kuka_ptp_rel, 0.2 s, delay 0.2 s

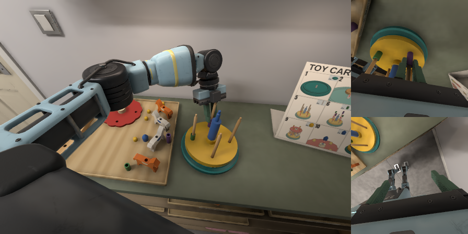R joints 143 55 -68 124 -48 115 -99, 300 -246 364, 0 0 -100, 0 -100 0, 110. L joints 110 13 -87 55 109 -90 88, 579 53 92, -27 -28 -92, 72 -69 0, 16. Torso joints 429. Base. Head 23 46. Camera 176 31 490, 64 27 -72, 39 -92 0

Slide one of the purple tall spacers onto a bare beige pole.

L: PTP_REL {A1 0.06, A2 0.24, A3 -0.03, A4 0.72, A5 -0.15, A6 0.22, A7 0.38}
L: GRIP(31.2)
